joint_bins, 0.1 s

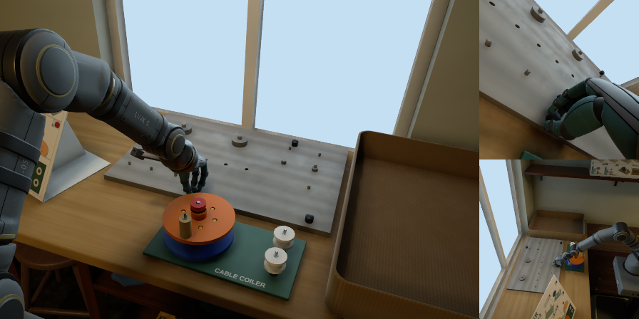R joints -15 43 -16 98 16 5 1, 592 7 28, -1 1 -100, 98 -18 -1, 11, tips 13 26 104, 20 48 105, 5 51 105. Torso joints 575. Base. Camera -70 -318 613, 78 26 -56, 34 -94 4

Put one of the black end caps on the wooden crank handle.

127 125 126 129 128 131 128 0 128 128 128 128 128 128 128 128 128 128 128 128 128
